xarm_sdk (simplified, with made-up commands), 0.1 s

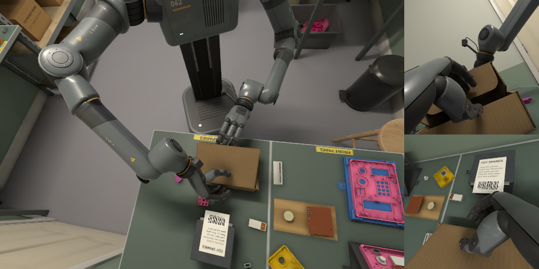R 665 -57 895, -4 81 -59, 82 -31 -48, 40, tips 19 20 123, 26 76 125, 6 77 125, -15 75 120. L 526 -33 897, 60 -61 -51, -51 19 -84, 36, tips 17 -21 123, 26 -73 124, 6 -73 124, -15 -70 121. Base. Camera 743 -70 1523, -38 -4 -92, 22 97 -13
right.set_servo_cartesian([664.7, -57.0, 895.5, -140.9, -40.9, 41.6])
right.set_gripper_position(350)
right.move_thumb(19.1, 20.5, 123.1)
right.move_index(26.2, 76.3, 124.6)
right.move_middle(5.6, 76.6, 124.9)
right.move_ring(-15.1, 74.9, 120.3)
left.set_servo_cartesian([526.4, -33.4, 897.0, -121.3, -11.5, -128.6])
left.set_gripper_position(318)
left.move_thumb(17.2, -20.7, 123.0)
left.move_index(25.9, -73.0, 124.4)
left.move_middle(5.6, -73.1, 124.5)
left.move_ring(-14.7, -70.2, 121.2)
base.move(0.0, 0.0, 0.0)

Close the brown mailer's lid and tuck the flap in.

right.set_servo_cartesian([659.6, -54.3, 891.7, -147.5, -42.9, 45.9])
right.set_gripper_position(416)
right.move_thumb(15.5, 13.8, 124.1)
right.move_index(26.2, 77.2, 124.6)
right.move_middle(5.6, 77.4, 124.8)
right.move_ring(-15.1, 77.3, 120.8)
left.set_servo_cartesian([523.3, -32.1, 888.0, -128.2, -13.7, -127.4])
left.set_gripper_position(320)
left.move_thumb(17.3, -20.0, 123.9)
left.move_index(25.9, -73.1, 125.4)
left.move_middle(5.6, -72.7, 124.5)
left.move_ring(-14.6, -72.7, 120.9)
